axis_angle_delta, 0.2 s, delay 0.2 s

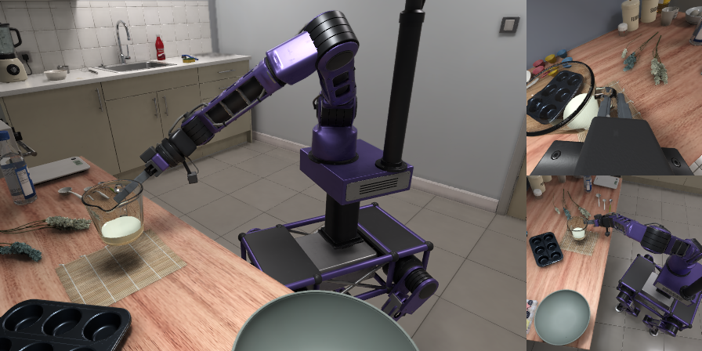R 650 93 157, 82 2 -57, -14 -96 -25, 11. Camera 579 891 542, -31 -85 -43, -94 35 -3

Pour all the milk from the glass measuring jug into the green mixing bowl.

position: -4.0 7.5 5.4; rotation: -0.39 -0.02 0.92 6.3; gripper: 0.0
